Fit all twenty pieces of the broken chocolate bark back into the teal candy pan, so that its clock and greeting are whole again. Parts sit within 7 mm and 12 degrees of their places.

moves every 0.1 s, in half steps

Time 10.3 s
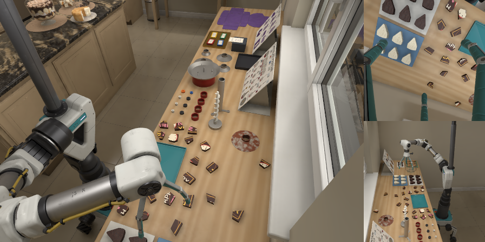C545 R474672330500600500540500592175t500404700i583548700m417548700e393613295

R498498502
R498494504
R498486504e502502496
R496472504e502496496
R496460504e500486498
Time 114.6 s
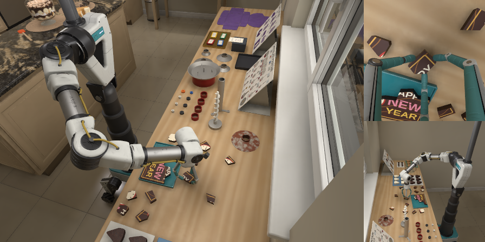C545 R498741395500600500456500410045t500471699i525514699m475515700e426632358

R464462500500544500500m508495498
R442474497500574500500i492496498m507495498
R426480494500598500500
R413490493500614500500
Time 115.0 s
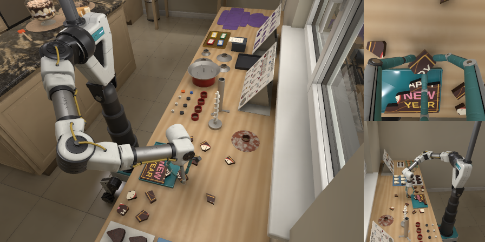C545 R488737394500600500421500439045t500471699i525514699m475515700e418629353

R411496493500616502500e430490472
R424500494500602502500
R440502497500580502500
R464500500500548500500
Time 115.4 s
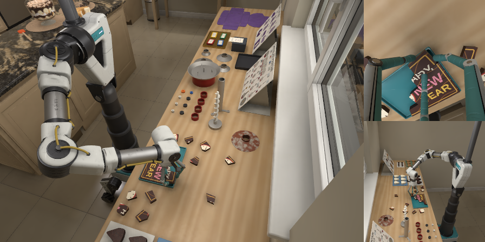C545 R475737392500600500400500492045t500471699i525514699m475515700e407628349

R484498501500524500500
hold
R498498504
hold
R498500502
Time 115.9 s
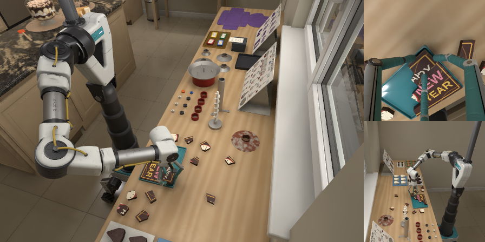C545 R474737392500600500400500498045t500471699i525514699m475515700e406628349

R498506500
R496514500502500500500
R496516500
R496516502
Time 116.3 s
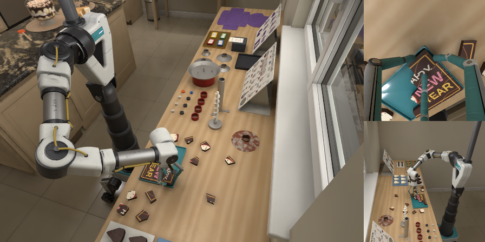C545 R474740392500600501400500498045t500471699i525514699m475515700e406629349

hold
R498504504
Rt500505499i492497499m508494498
R498498504
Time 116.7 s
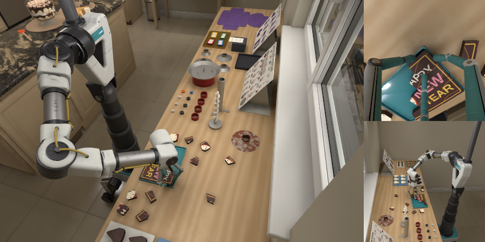C545 R474741392500600501400500498045t500471699i525515699m474515700e406629349

R498496506
hold
R498498502504500504500
R500500500508500506500
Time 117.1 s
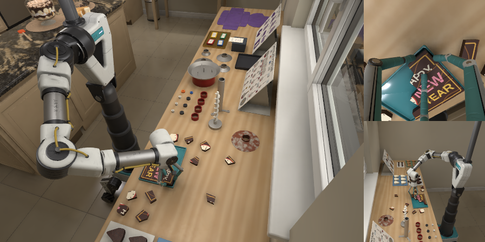C545 R473741393500600502400500498045t500471699i524515700m474515700e406629349

R500502498512500507500
R500500498512500505500
R498500498508500504500
R496498498504500502500
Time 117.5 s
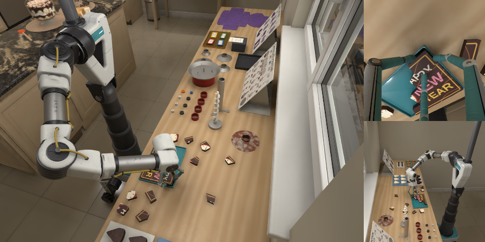C545 R473742392496600509400496498045t500471699i524515700m474514700e405630349

hold
hold
Ri493496498m509496498
hold
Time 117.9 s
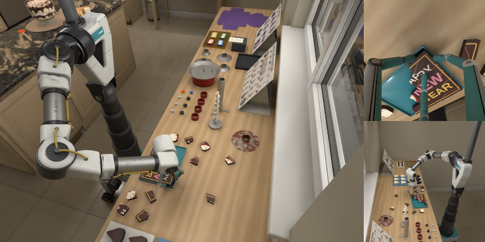C545 R473742392495599509400496498045t500471699i524515700m474514700e405630349

hold
R498498502t500503499i496498499m504498499
R498500502t500499500i500501500m500499500
Ri501501500m499500500
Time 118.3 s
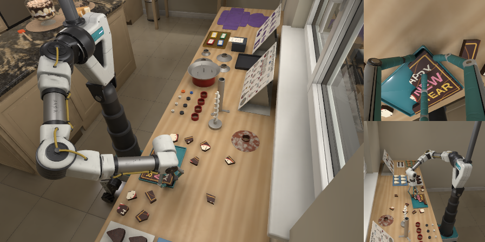C545 R473742392495599509400496498047t500470699i525515700m473515700e405630349

Rt500498500i501501500m499501500
R500494502t500498500i502501500m498501500
R500490504t500497500i503502500m498501500
R500482504496500498500t500492500i508505500m493504500
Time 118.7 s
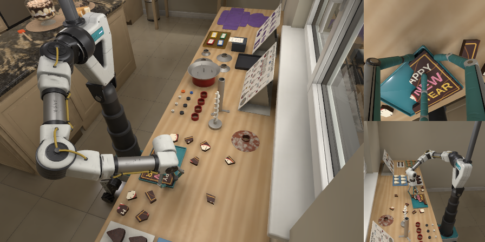C545 R473741392495599509400496498053t500467699i528516700m471516700e405630349

R499476510492502496500t500487500i512507500m489506500
R498478532490510497500i511506500m490506500
R500482562492522496500
R502488602492538498500
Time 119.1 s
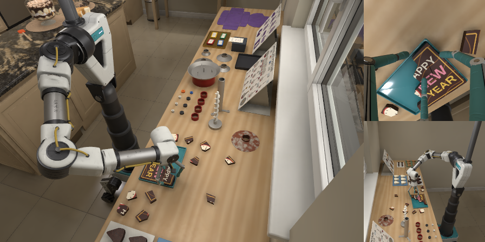C545 R473738398498600504400498506078t500455699i539523700m461522700e406629349

R506490632492550498500e568526530
R505492652494556498500e583534541
R507494656494560498500
R505496658496560500500
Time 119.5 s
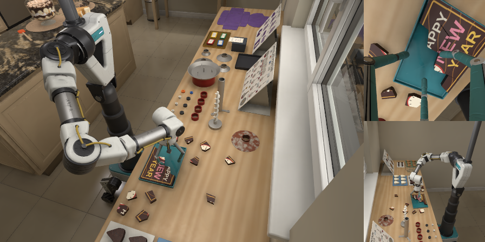C545 R475737423500600501408500539078t500455699i539523700m461523700e420635356

R505500656498560500500
R505504656498560500500
R505506652498560500500
R504508632500552500500e563552581
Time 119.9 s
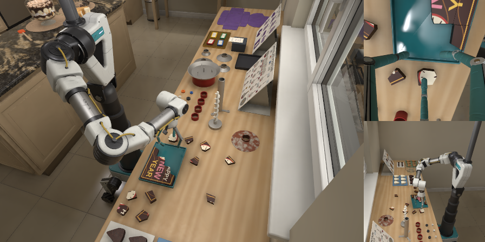C545 R476738449499600500427500568078t500455699i539523700m461523700e435646370

R502510604500540498500e546538565
R500508562500524498500
hold
R498500508
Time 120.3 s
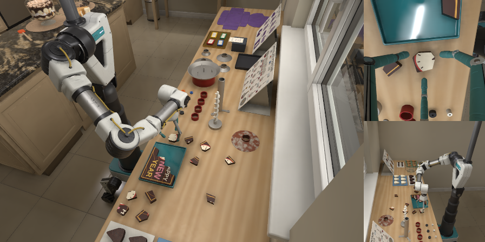C545 R476740460500600499438500578078t500455699i539523700m461523700e442651380

hold
hold
R500512502t500505501i496497500m505498500
R500524502500502500500t500505501
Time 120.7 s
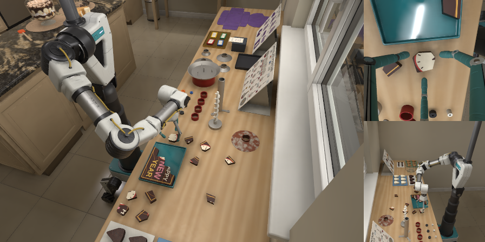C545 R476741460500600500438500578074t500457700i538522700m463522700e442651380

R498528502t500505500i496497500m505497500
R498522502t500506500i495497500m504497500
R498512502t500506500i495498500m505497500
Rt500505500i495497500m505497500
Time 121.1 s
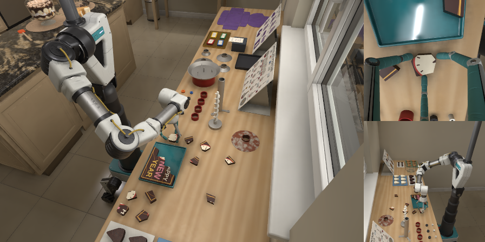C545 R476745460500600500438500579060t500465700i532519700m468518700e441653381

Rt500506500i495497500m505497500
Rt500506500i495497500m505497500
Rt500506500i495497500m501499500
R500496502t500502499i498499499m502499499
R500480502t500506498i493496498m508495498
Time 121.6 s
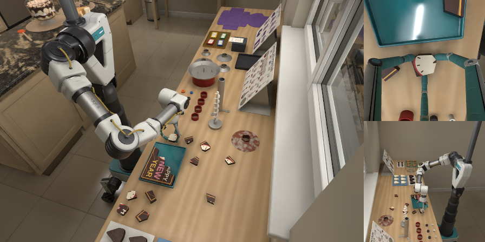C545 R476745460500600500438500579053t500468700i528517700m470518700e441653381

R498464500500496500500t500507498i492495498m510494498
R496460496500480500500m509494498
R493468490500458500500t500506499
R489478481500430500500
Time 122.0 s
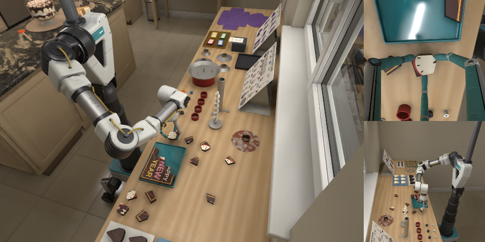C545 R476739459500600500430500572051t500469699i528516700m471517700e441650379

R487484475500408500500m508494498
R484486471500394500500
R484488469500390500500e498450468
R484490469500390500500
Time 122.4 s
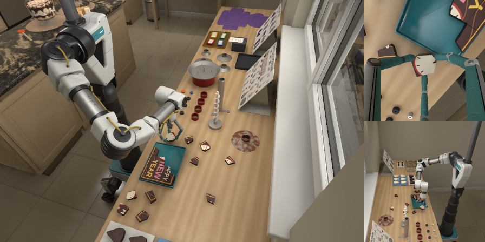C545 R473737454500600500402500521051t500469700i528516700m471517700e441643374

R484492469500388502500
R484494469500388502500
R484496469500388500500
R484496469500390500500e491460475
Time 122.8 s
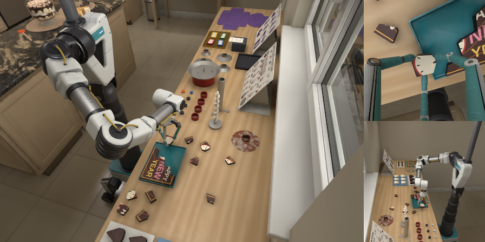C545 R471736448500600500410500456051t500469700i528516700m471517700e440636369

R482498469500390500500e493456476
R484498469500388500500
R484500469500388500500
R484500469500388500500
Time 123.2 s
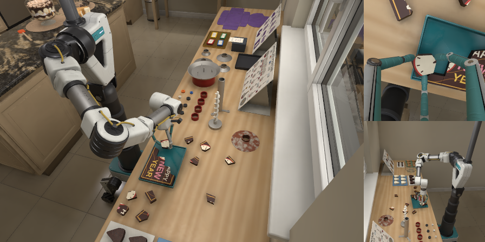C545 R468736442500600500457500410051t500469700i528516700m471517700e439629366

R484500469500388500500
R484500469500388500500
R484502471500392500500e491464484
R487502475500406500500
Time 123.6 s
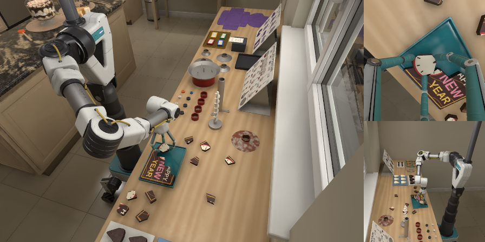C545 R466737436500600500522500402051t500469700i528516700m471517700e437624363

R489502481500426500500
R493500490500454500500
hold
hold
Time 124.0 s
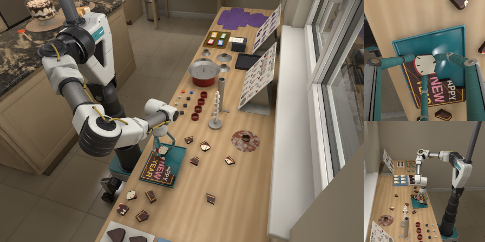C545 R464737433500600500553500415051t500469700i528516700m471517700e437620362

hold
hold
R500506504498498504500
R502514506496496508500
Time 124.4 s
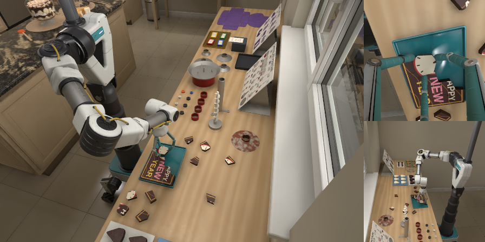C545 R465738434499600500554501416051t500469700i528516700m471517700e437621362

R504520506495496514500
R506518504497498518500
R504512504499500516500
R502506502501502514500
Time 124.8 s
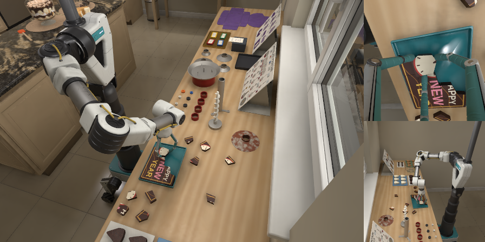C545 R465741434489599498555505417051t500469700i528516700m471517700e441623366

hold
R496498500
R496498500
R494498498
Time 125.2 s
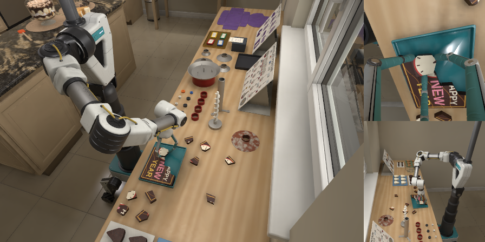C545 R464741434487599499554506416051t500469700i528516700m471517700e442623366

hold
hold
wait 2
Rt500503499i497498499m504497499
R498500502t500501500i500500501m500500501
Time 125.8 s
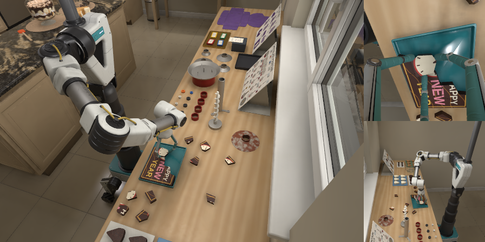C545 R464741433487599499554506416052t500468699i528516700m471517700e441623366

Rt500499500i501501500m499501500
Rt500498500i501501500m499501500
R500496502t500497500i502501499m498501499
R498492502t500497500i502501500m497501500
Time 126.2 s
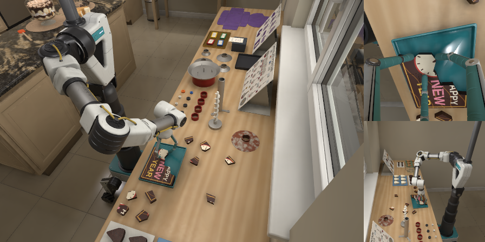C545 R464742433487599499554506416057t500466700i530517700m469518700e441624366

R498484502500500494500t500495500i504502500m496502500
R496478498501502488500m498501500
R491480475499514488500
R485484443497532490500
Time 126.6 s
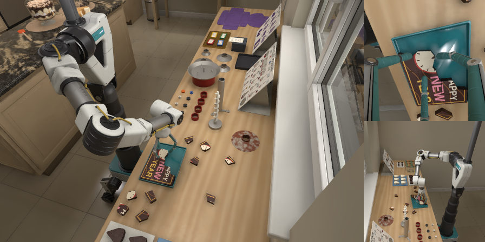C545 R464739431492600499551503414064t500461699i533519700m467520700e438622363

R476488403498554492500
R471490373497570490500e369472423
R466492354498580492500
R465494348498584492500
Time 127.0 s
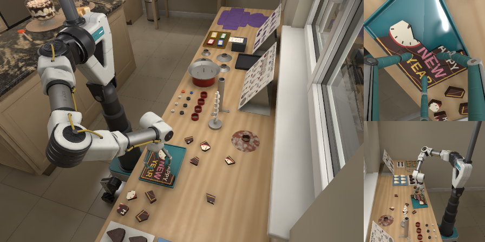C545 R459737409497600500512501401064t500461699i533519700m467520700e419617351

R465496346498584496500
R465498348498584496500
R467498348498584498500
R467500348498584498500
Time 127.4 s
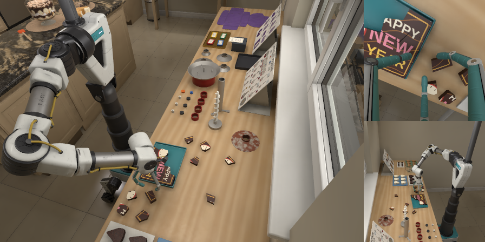C545 R454737382499600501462500408064t500461699i533519700m467520700e394615344

R467502348498586498500e403482492
R467506352498582498500
R473508371498572498500
R478510399498556500500
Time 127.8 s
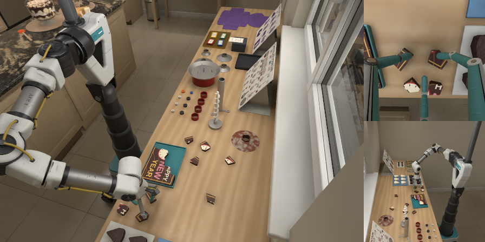C545 R449739357500600500424500435064t500461699i533519700m467520700e379612343

R487506441498534500500
hold
hold
hold
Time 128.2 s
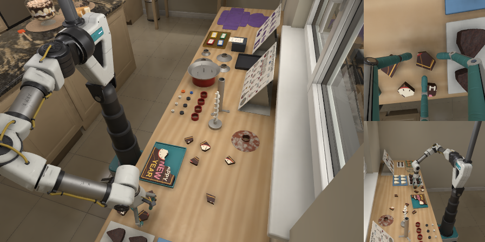C545 R447740351500600500417500444064t500461699i533519700m467520700e377612343

hold
hold
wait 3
R500508504t500505500i495497500m504497500
R500520504
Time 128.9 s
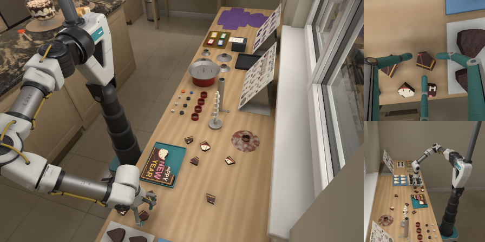C545 R448741352500600500418500443059t500464700i531518700m468518700e377612343

R498526504t500505500m505497500
R498522502t500505500i495497500m505497500
R498512502t500505500i495497500m505497500
Rt500505500i495497500m505497500
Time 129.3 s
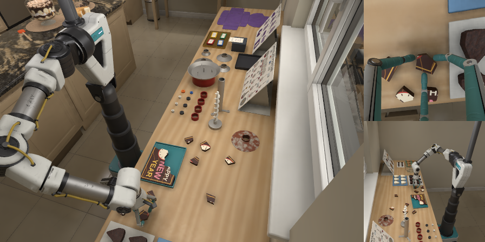C545 R448744351500600500418500443046t500470700i525514700m474515700e380614343

Rt500505500i495497500m505497500
Rt500505500i495497500m505497500
Rt500505500i495497500m505497500
R498494504t500501500i498499499m502499499
R498478502t500505498i492496497m507496497
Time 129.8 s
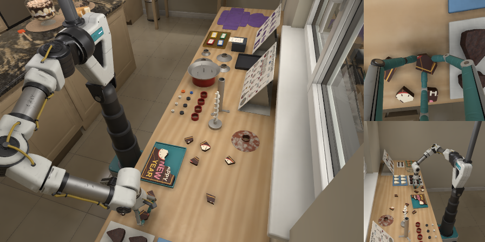C545 R448744352500600500418500443038t500475700i522513700m477513700e380614343

R498462508500502500500i491495497m508496497
R502458530500508500500
R506466562500518500500
R512474599500530500500
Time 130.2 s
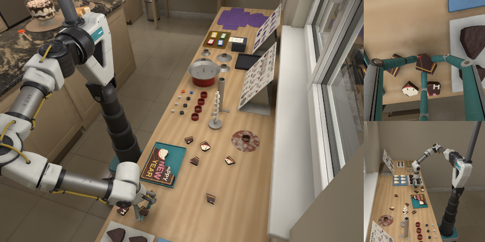C545 R448739355500600500415500447037t500475699i521512700m478512699e378613343

R516480631500540500500e542502500
R517484649500546500500m508497498e560504501
R517488655500548502500
R517492655502548502500
